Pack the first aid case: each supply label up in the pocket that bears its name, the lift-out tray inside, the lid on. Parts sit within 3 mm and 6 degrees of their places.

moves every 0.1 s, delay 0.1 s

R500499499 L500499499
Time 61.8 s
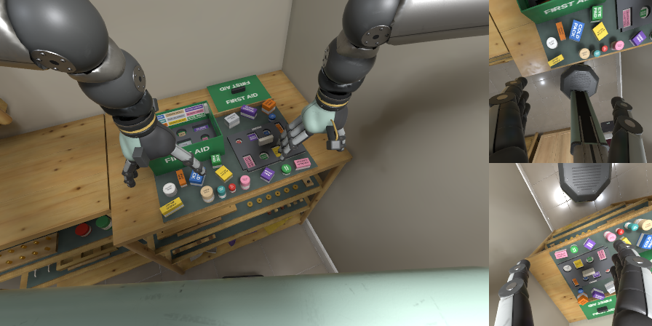C556 R540609334500600500400500495126t500425645i523574647m500574647r477574647e604513303 L456603312500600500600500505126t500576645i523426647m500426647r477426647e388512292

B501501504
B504505515
L499500499 B507509530
B511513543
B514517554
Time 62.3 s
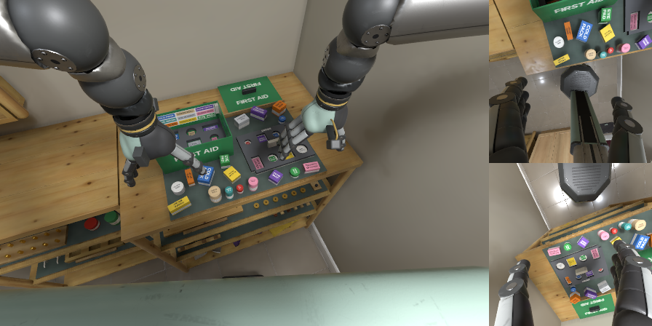C556 R540609334499600500400499495126t500425645i523574647m500574647r477574647e602513304 L456602312499600500600501505126t500576645i523426647m500426647r477426647e387512293

B515520563
B516522569
B517522571
B516522569
B515520564
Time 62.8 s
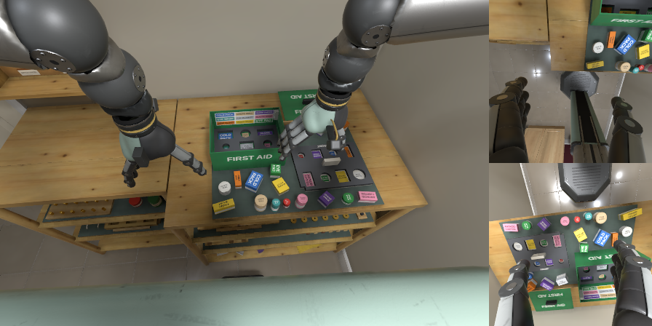C557 R540609333500600500400500495126t500425645i523574647m500574647r477574647e608512299 L456603312500600500600500505126t500576645i523426647m500426647r477426647e392512294

B513517556
B511514545
B508510533
B505505519
hold
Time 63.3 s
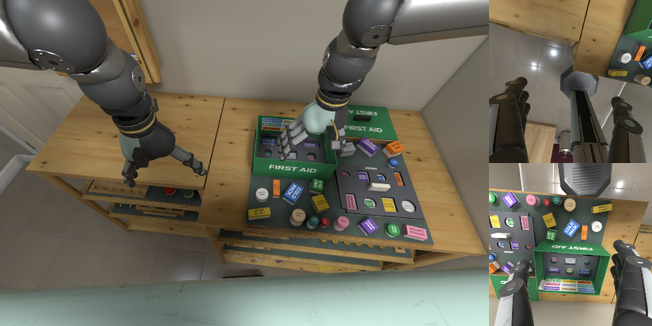C557 R541609333500600500400500495126t500425645i523574647m500574647r477574647e606512301 L457603312500600500600500505126t500576645i523426647m500426647r477426647e390512292

hold
hold
hold
hold
hold
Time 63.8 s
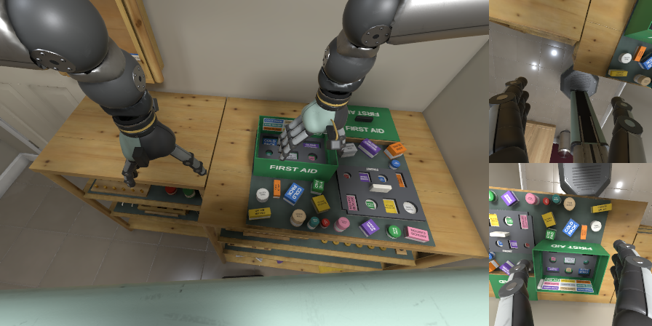C556 R540609334499600500400499495126t500425645i523574647m500574647r477574647e603513303 L456603312500600500600500505126t500576645i523426647m500426647r477426647e388512292

hold
hold
hold
R503504497t500503500i500497500m500497500r500497500 L497499500
R505510496500499500500t500506500i500494500m500494500r500494500 L493500502e498496495
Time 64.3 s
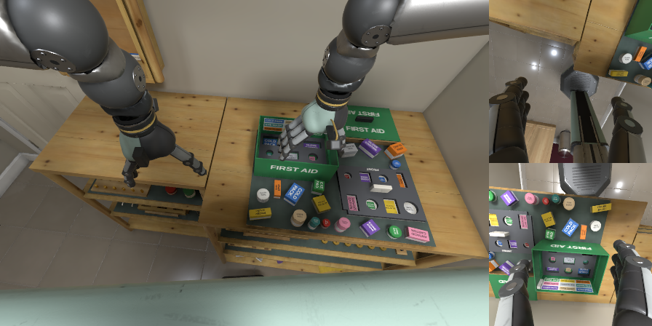C556 R540609334499600500400499495126t500425645i523574647m500574647r477574647e604513303 L456603312500600500600500505126t500576645i523426647m500426647r477426647e388512292

R508520494500497500500t500509500i500491500m500491500r500491500 L491500503e498493493
R513529491500495500500t500510500i500490500m500490500r500490500 L491499504e497495494
R517537489501495500500t500510500i500490500m500490500r500490500 L491499504e496499495
R519542488501494500500t500508499i500490499m500490499r500490499 L492499503
R520544487500494500500t500506499i500489499m500489499r500489499 L491499503
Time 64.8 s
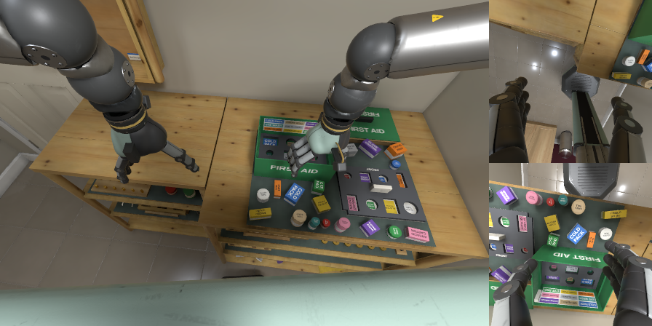C556 R547625330500600500401500488103t500438646i523559647m500559647r477559647e608520303 L451603315500600500600500505126t500576645i523426647m500426647r477426647e386510289

R519543487500494500500t500506500i500489500m500489500r500489500e517535499 L491499503e498497495
R520543486501494500500t500507500i500489500m500489500r500489500e520542496 L490499503e499494494
R520543486501494500500t500508499i500489500m500489500r500489500e519542493 L491499504e498495494
R518538488501495500500t500509500i500489500m500489500r500489500e516537491 L491499503e498499496
R515532490500496500500t500509500i500489500m500489500r500489500e513531491 L491499503
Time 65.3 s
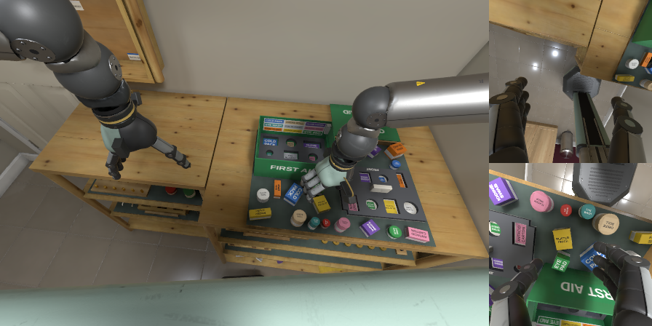C556 R557647324500600500402500478080t500446645i523544646m500544646r477544646e618539302 L447603317500600500600500505126t500576645i523426647m500426647r477426647e384509285

R511523493500497500500t500510500i500495500m500495500r500495500e506518495 L491500503
R506513496501498500500t500510500i500495500m500495500r500495500 L492500503
R501505498t500510500i500496500m500496500r500496500 L494500501
R500501498t500510500i500497500m500497500r500497500
Rt500508499i500495500m500495500r500495500
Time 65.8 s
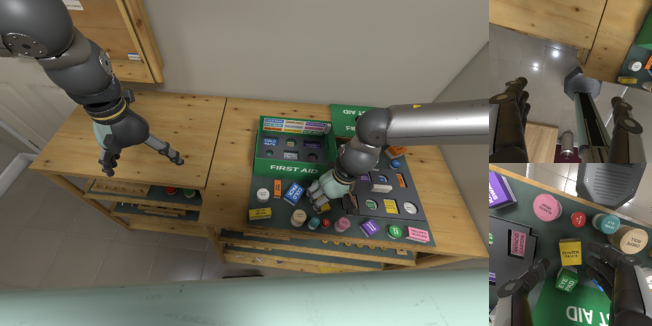C556 R562658321500600501404500473055t500460645i523533647m500533647r477533647e622548299 L442603319500600500600500505126t500576645i523426647m500426647r477426647e382510283

Rt500501500i500499500m500499500r500499500
Rt500502500
hold
L500499498
R499499498
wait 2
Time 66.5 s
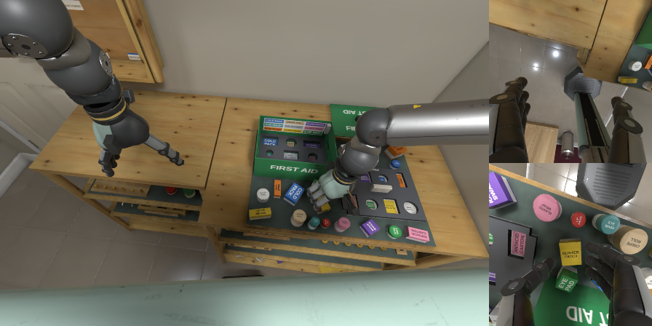C556 R562658321500600501404500473048t500466645i523531647m500531647r477531647e622548299 L443603319500600500600500505126t500576645i523426647m500426647r477426647e381509283

hold
R500502500 L500499499
R499507500
R499513500
R500517500
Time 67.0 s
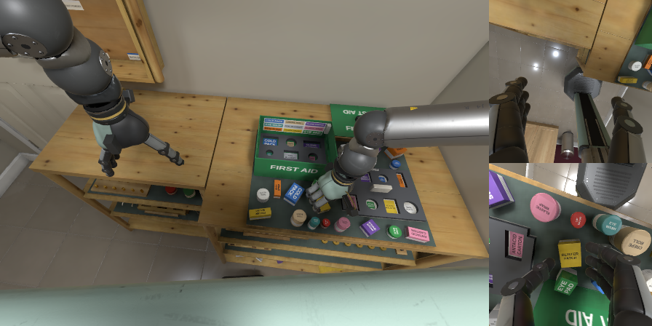C556 R562660321500600501404500473048t500466645i523531647m500531647r477531647e621549299 L443603319500600500600500505126t500576645i523426647m500426647r477426647e381509283

R500514499
R500509499500500500500
hold
R500500499
hold
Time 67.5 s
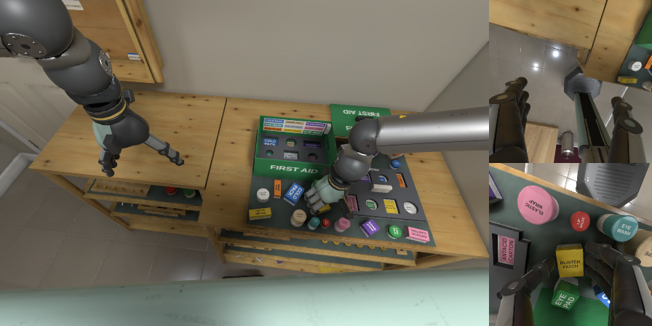C556 R562666321500600501404500473048t500466645i523531647m500531647r477531647e620553301 L443603319500600500600500505126t500576645i523426647m500426647r477426647e382509283

hold
Rt500504500i500497500m500497500r500497500
Rt500505500i500495500m500495500r500495500
Rt500505500i500495500m500495500r500495500
Rt500505500i500495500m500495500r500495500
Rt500505500i500495500m500495500r500495500
Rt500504499i500499500m500499500r500499500
Rt500511497i500496499m500496499r500496499
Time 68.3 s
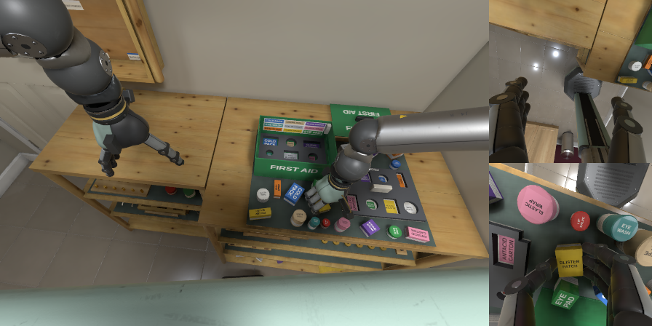C556 R562666321500600501404500473038t500471645i523526647m500526647r477526647e620553301 L443603319500600500600500505126t500576645i523426647m500426647r477426647e381509283

Rt500518494i500492498m500492498r500492498
R500497499t500519493i500490497m500490497r500490497
R500492499t500519494i500488497m500488497r500488497
R500487499
R501485499
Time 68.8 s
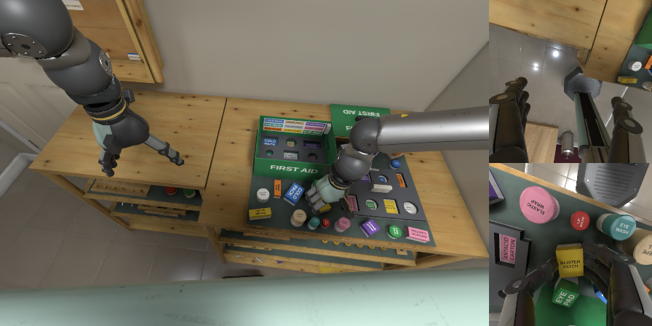C556 R562665321500600501404500473034t500473644i523525647m500525647r477526647e621552300 L443603319500600500600500505126t500576645i523426647m500426647r477426647e381509283

R507488499500501500500i500489497m500489497r500489497
R517494498500503500500
R530498498500506500500
R543499498500508500500e527505465
R554499497500510500500
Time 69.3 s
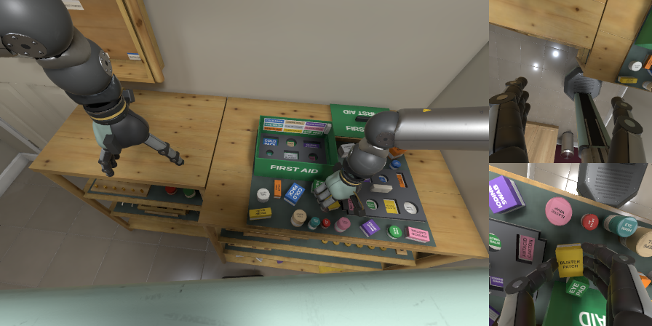C556 R570660321500600501403500478034t500473645i523525647m500525647r477525647e627550293 L443603319500600500600500505126t500576645i523426647m500426647r477426647e382509283

R560500497500511500500
R560499497500511500500
R560499497500511499500
R555499498500511499500
R548499498500510500500
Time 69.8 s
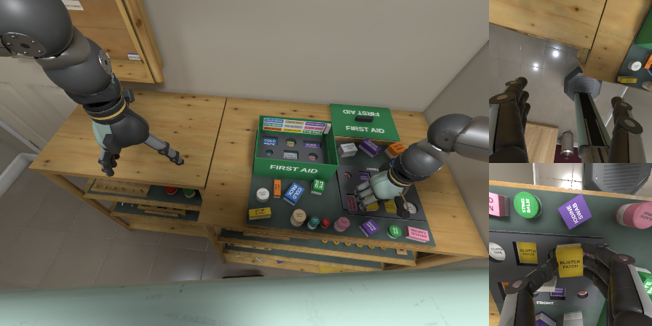C556 R601660321499600501400499498034t500473645i523525647m500525647r477525647e640552268 L443602319500600500600500505126t500576645i523426647m500426647r477426647e381509283

R536499498500507499500
R524499498500504499500
R512499499500502499500
hold
hold
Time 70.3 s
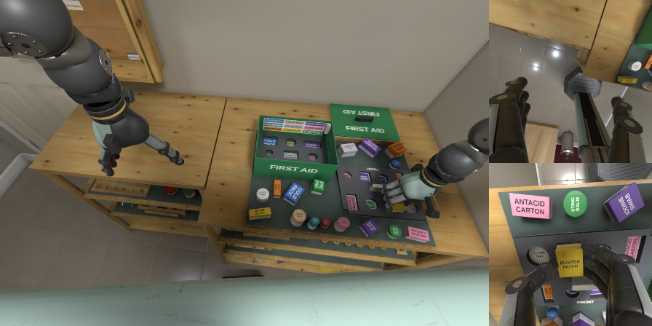C556 R619660320500600500400499510034t500473645i523525647m500525647r477525647e643553259 L443602319500600500600500505126t500576645i523426647m500426647r477426647e381509283

hold
hold
R500499499500501501500
R500501500500501502500
R500502500500501502500
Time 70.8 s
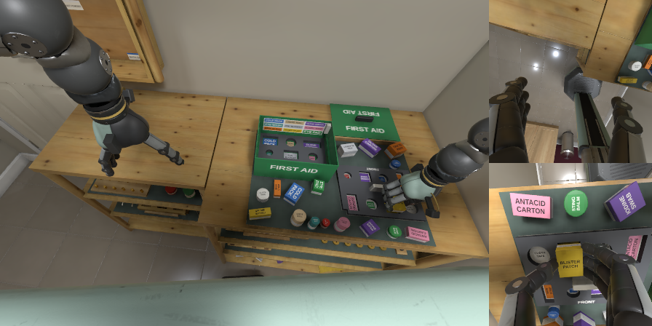C556 R620660320499600500401499510034t500473645i523525647m500525647r477525647e643553259 L443602319500600500600500505126t500576645i523426647m500426647r477426647e381509283

R499503500
R499504499
R500505499
R500505499
R499504499
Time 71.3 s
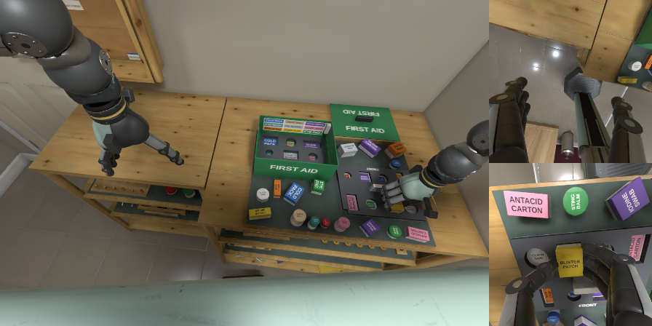C556 R620663321498600500401498511034t500473645i523525647m500525647r477525647e643554260 L443602319500600500600500505126t500576645i523426647m500426647r477426647e381509283

R499504498
R499504498
R499502499
R499499499
hold
